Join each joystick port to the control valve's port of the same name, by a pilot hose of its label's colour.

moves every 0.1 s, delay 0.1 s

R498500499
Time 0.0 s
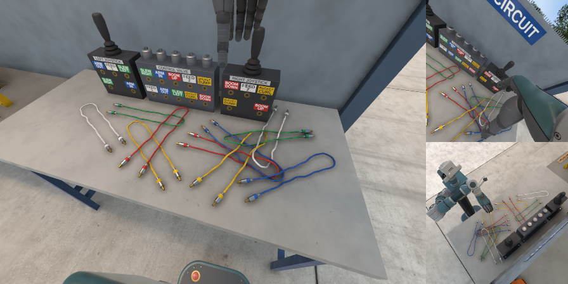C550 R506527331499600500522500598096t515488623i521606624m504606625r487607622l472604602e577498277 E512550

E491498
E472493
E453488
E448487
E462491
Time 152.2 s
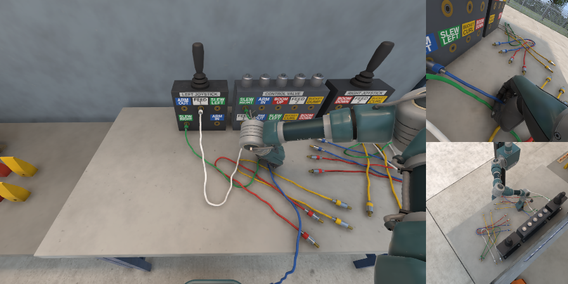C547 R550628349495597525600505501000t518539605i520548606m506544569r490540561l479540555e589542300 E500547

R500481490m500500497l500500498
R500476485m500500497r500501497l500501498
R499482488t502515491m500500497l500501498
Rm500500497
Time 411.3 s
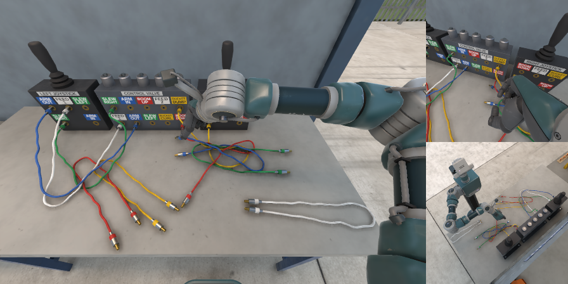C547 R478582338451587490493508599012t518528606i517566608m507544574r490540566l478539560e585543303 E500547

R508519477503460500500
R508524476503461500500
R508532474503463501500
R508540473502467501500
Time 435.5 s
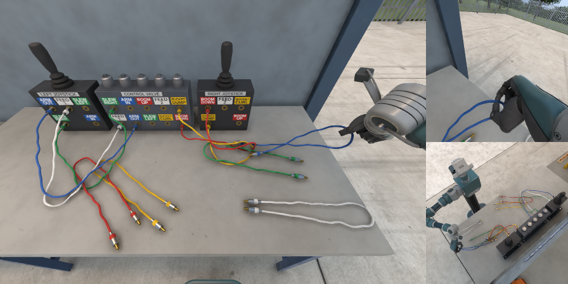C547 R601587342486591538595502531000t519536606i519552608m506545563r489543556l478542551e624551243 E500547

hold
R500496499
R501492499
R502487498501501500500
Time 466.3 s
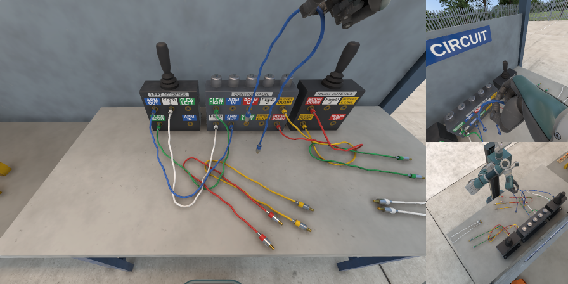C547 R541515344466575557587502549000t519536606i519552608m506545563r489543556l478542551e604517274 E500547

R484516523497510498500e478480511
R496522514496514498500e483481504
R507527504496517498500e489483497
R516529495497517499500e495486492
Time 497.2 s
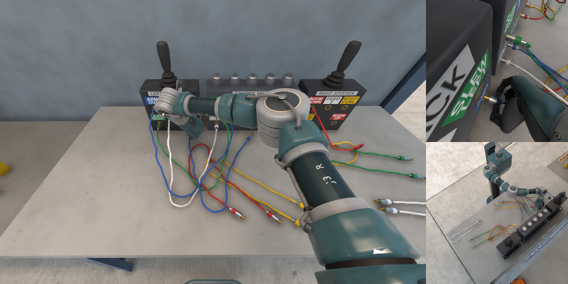C547 R474620379465585539593537502003t518534606i523559608m507545561r490544555l478542550e534553316 E500547

R498498500501500500500t504519489i501480485
Rt503515492i503484489
R499499500t502511495i503487492
R498497501500501500500
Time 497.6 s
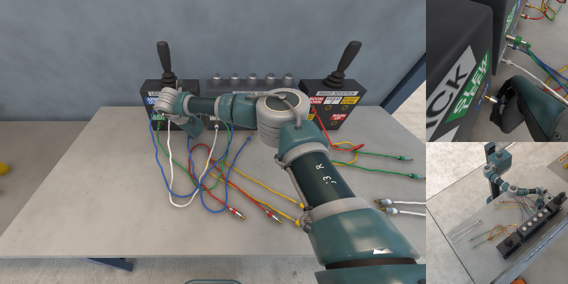C547 R474620380465585540593537502003t518534606i518558607m507545562r490544556l478542550e534553316 E500547

R498496501
R497495501500501500500t502513493i503485490
R497495502t503516492i504483488
R498496505t503519489i505480485
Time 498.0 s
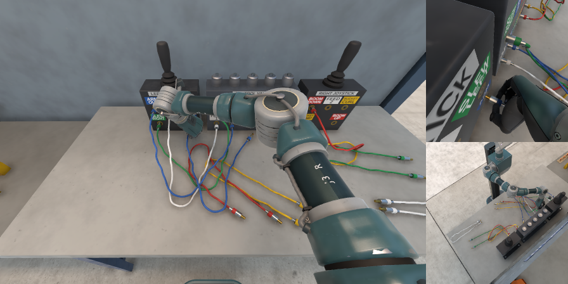C547 R473619380466585540593537500003t518534606i518559608m507545562r490544556l478542550e533553316 E500547

R497496509t503522488i505478483
R496496513t503524485i506476480
R495497513t504526483i507474477
R495496514t505526482i507473479
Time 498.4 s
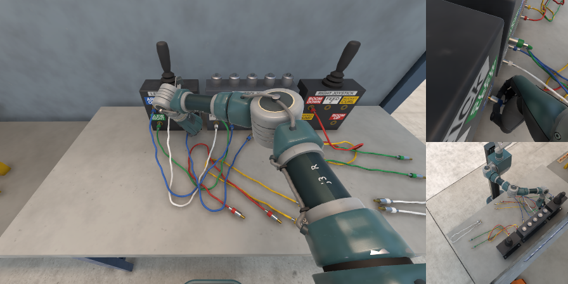C547 R473618382466585540593537500002t517535605i518560608m507545562r490544556l478542550e530553317 E500547

R495496514
R496496514t506523483
R497496512
R498496509
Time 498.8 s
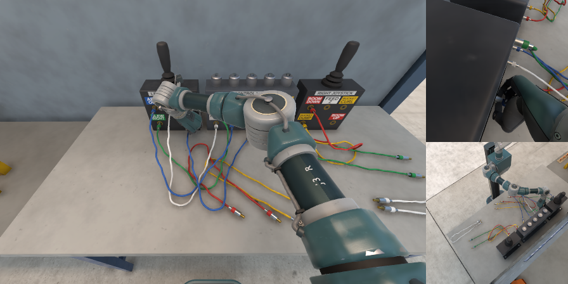C547 R472618386466585540593537499000t514539604i518563608m507545562r490544556l478542550e527554317 E500547

R499497505
R499498500
R499498499
R498498499
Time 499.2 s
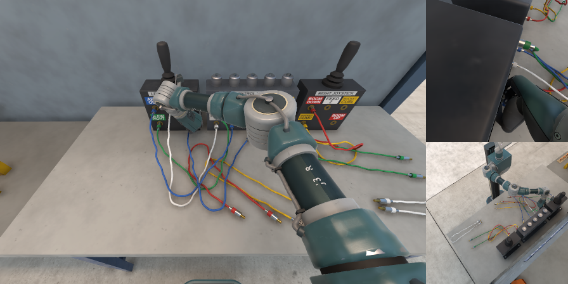C547 R473618386466585540593537500000t514539604i518563608m507545562r490544556l478542550e528554316 E500547

R498498500
hold
Rt506522485i507471480
R498498499t503511493i503484492
R499499497t500499500i500499500
Ri500501500
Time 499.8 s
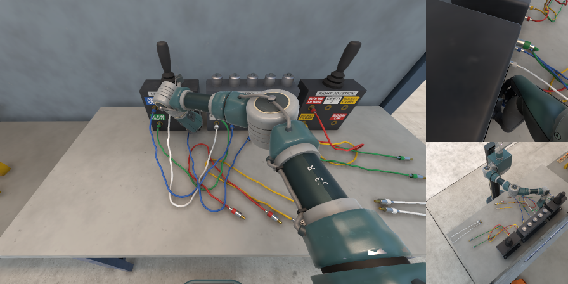C547 R473618385466585540593537500000t515539605i518563608m507545562r490544556l478542550e529554316 E500547

R498499497t500499500i500502500
R498499493t500498500i500502500
R499499486t500497501i500502499
R500500481t500496500i500503499
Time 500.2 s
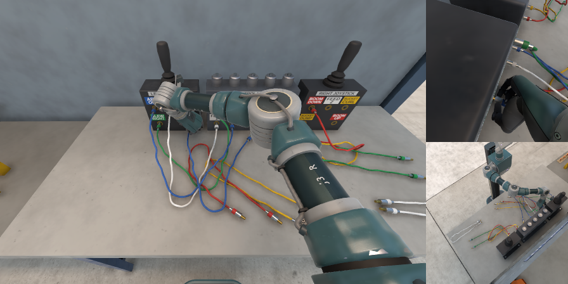C547 R473618384466585540593537500004t515537605i517566609m507545562r490544556l478542550e530553316 E500547

R502500481
R503501486
R503501493t501497501i500499500m500499504r500499502l500499501
Rt501496501i500497500m500498507r500498505l501498505
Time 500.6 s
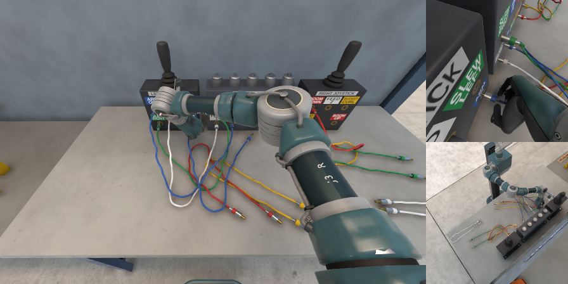C547 R473618377466585541593537501009t515533605i517569608m507545562r490544556l478542550e535552316 E500547

Rt502497502m500499508r500496505l500498504
Rt501498501m500499507r500499504l501498506
Rt501499501m500500505r499501504l500500503
Rt501500500i500499500m500500504r500500505l501499504
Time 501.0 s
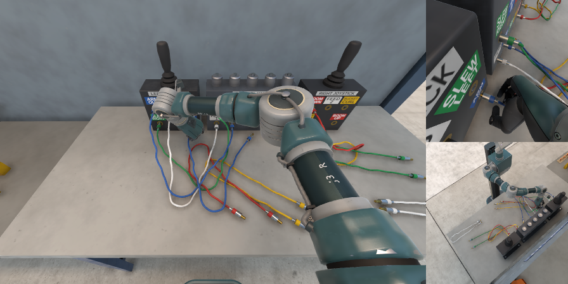C547 R474618377466585540593537500010t517529606i517566608m507544570r490541561l478540555e535552316 E500547

Rt501505500i501495500r500499504
hold
Ri500495500l500500501
Ri500495500
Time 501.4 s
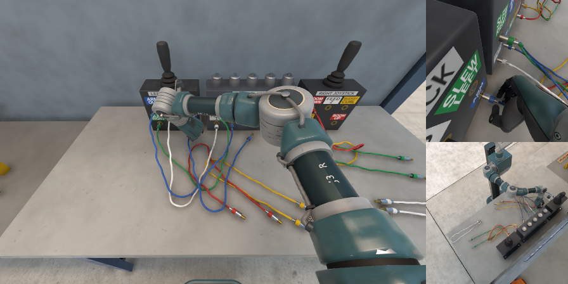C547 R474618377466585540593537500005t518532606i518562608m507544574r490540566l479539559e535552316 E500547

Ri501495500
Rt500501500i501495500
Rt500502500i500499500
Rt500503500
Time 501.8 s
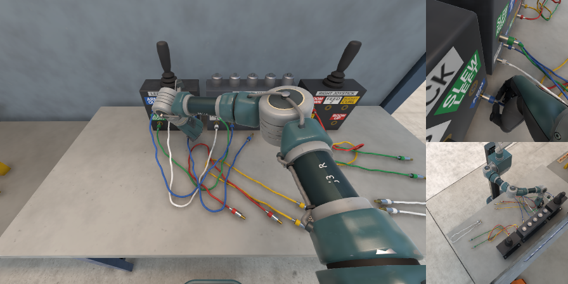C547 R474618377466585540593537500001t518535606i519557608m507544574r490540566l479539560e535552316 E500547

Rt500503500
Rt500499500i500498499
Rt501508495i502489494m500500498r500500498l500500499
Rt502516489i504481488m500500497r500500497l501500497
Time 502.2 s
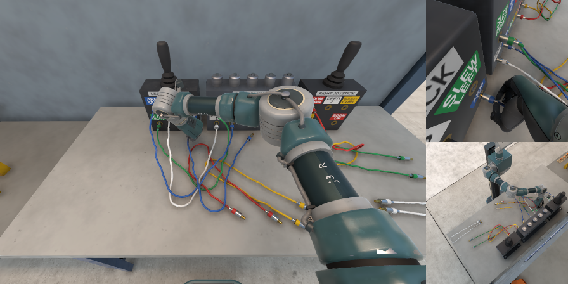C547 R474618377466585540593537500000t518537607i518557609m507544574r490540566l479539560e535552316 E500547

Rt503523484i505478483m500500497
Ri505479484m500500497r500500497l501501497
Rm500500497r500500497l501500497
Rt502519488i504481487m500500497
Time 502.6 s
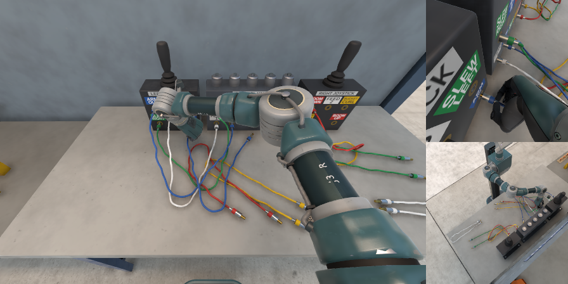C547 R474618377466585540593537500000t518537606i519555608m507544571r490540563l479539557e535552316 E500547

Rt502515491i503485490m500500497r500500497l500500498
Rt501511494i502488493m500500497l500500498
Rm500500497r500501497l500500498
R500499500t502515491i503484490m500500497l500501498
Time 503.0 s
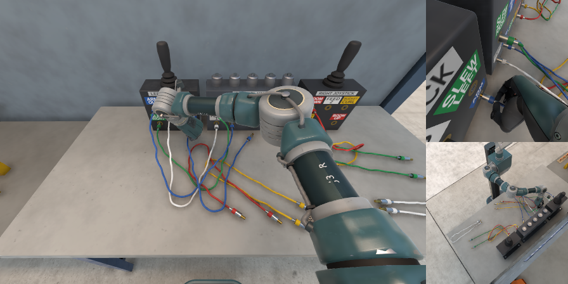C547 R474618377466585540593537500000t518537606i519555608m507544567r490540559l479540554e535552316 E500547

R499497502t502517489i502482487m500500497r500501498
R499496506t503519487i503480485m500501498r499501498
R499496510t504522485i505479484m500501498l500501499
R500497514t504523484i506477482r499501499
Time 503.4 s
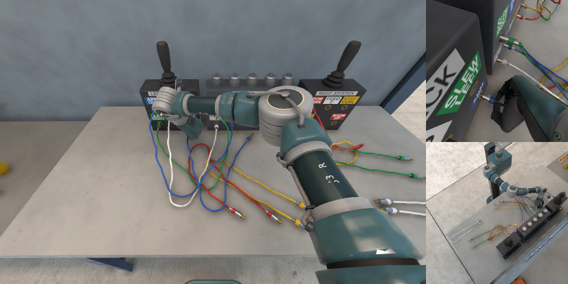C547 R474618377466585540593537500000t517538606i519555609m507544564r490541557l479540552e535552317 E500547

R501498517r500502499l500501499e494506500
R501498518e495507500
R500497516
R500497517
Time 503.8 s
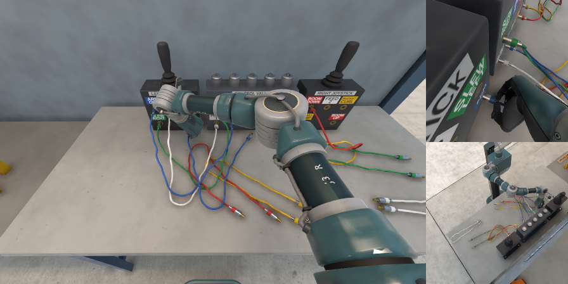C547 R473618380466585539593537500000t517539606i518556609m507545562r490543556l478542551e533554318 E500547

R499497517
hold
R501498517
R501498513
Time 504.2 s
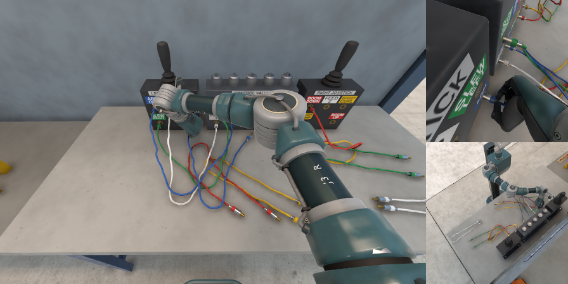C547 R473617381466585539593537500000t517539606i518556609m507545562r490543556l478542551e532554319 E500547

R500498506
R500497504
R499497504
Re503515500
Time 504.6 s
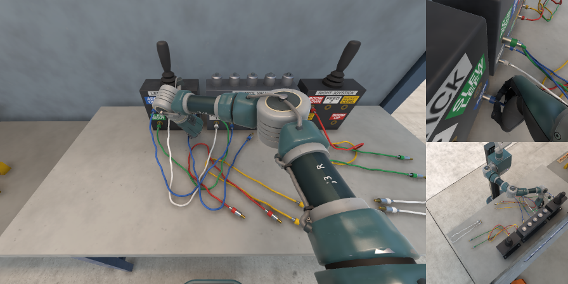C547 R474617379466585540593537500000t517539606i518556609m507545562r490543556l478542551e534553317 E500547

hold
Rt504522483
R500498502t504519486i505479484m500500501r500499501l500500501
R500499499t502507495i502492493m500499506r500497503l501498503
R500499497t501493499i500507498m499501508r500498508l501498505
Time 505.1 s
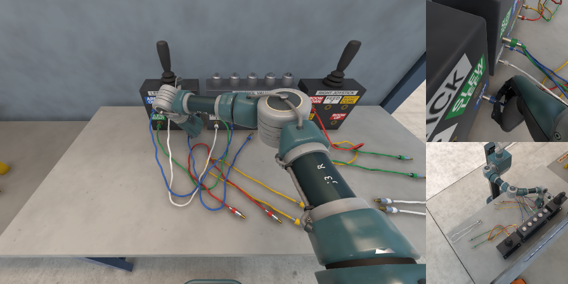C547 R474617379466585540593537500000t517539606i518556609m507545563r490543556l478542551e534553317 E500547

R499499496t501488501i499511499m499499509r500498509l501498507
R499495496t500486503i498513500
R500490496t500492501i499508501m500499504r500499503l500500504
R501481495i499502500r500500501l500500502
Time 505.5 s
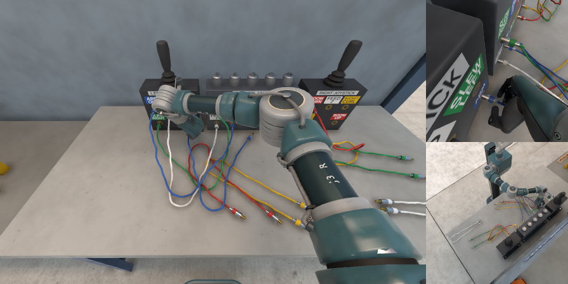C547 R474616377466585540593537500014t518527607i517567607m506543573r490540565l479539558e535553316 E500547

R502473493t500501499i500499500e508504501
R505462490
R511454487
R518448484501502498500
